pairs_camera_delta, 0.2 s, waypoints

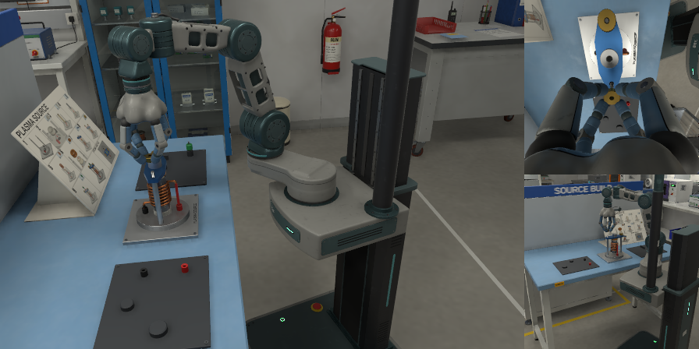R -271 -49 1045, 3 88 47, 74 30 -60, 24, tips 0 -21 157, 22 0 157, 0 22 157, -21 0 157. Base. Camera 1552, -3 -88 -47

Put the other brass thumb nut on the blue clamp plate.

position x=+1 y=+27 z=+15 rotation rx=+0.0 ry=+0.1 rz=+0.0 grip=-15 thumb thumb_x=+0 thumb_y=+8 thumb_z=-3 index index_x=-15 index_y=+0 index_z=-7 middle middle_x=+0 middle_y=-15 middle_z=-7 ring ring_x=+16 ring_y=+0 ring_z=-7 | base forward=+0 left=+0 turn_left=-0.1
